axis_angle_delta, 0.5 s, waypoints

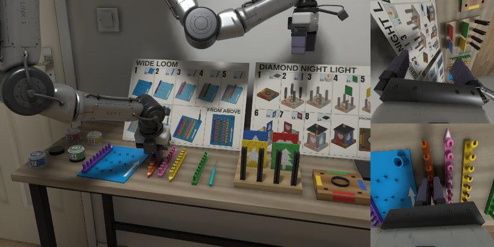R 163 36 829, -4 34 -94, 99 14 0, 10. L 555 277 1130, 4 -8 -100, -27 -96 6, 94. Base. Camera 552 -832 1300, -30 88 -36, 95 32 -1

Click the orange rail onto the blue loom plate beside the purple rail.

right position: -0.2 0.0 3.0; rotation: 0.01 0.00 1.00 2.0; gripper: 0.0
left position: 0.0 0.0 0.0
